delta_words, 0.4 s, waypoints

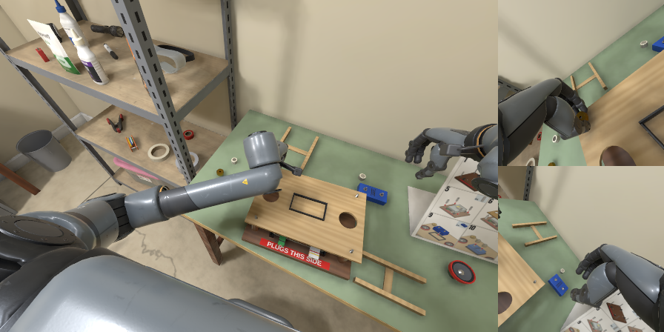R 390 410 310, 1 100 -2, 13 2 99, 30, tips 17 24 123, 26 70 124, 6 70 125, -13 40 67. L 84 562 414, 0 100 1, -39 1 -92, 16, tips 16 -28 124, 25 -59 124, 6 -62 124, -14 -42 57. Base. Camera 1494, 0 80 60, 100 0 0

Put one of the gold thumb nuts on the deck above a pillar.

R down 1 away 1 open 1t500500500i500499500m500500500r500500500 L left 2 down 2 cw 11 close 15t503481494i500506498m500508497r500501500 B500500500
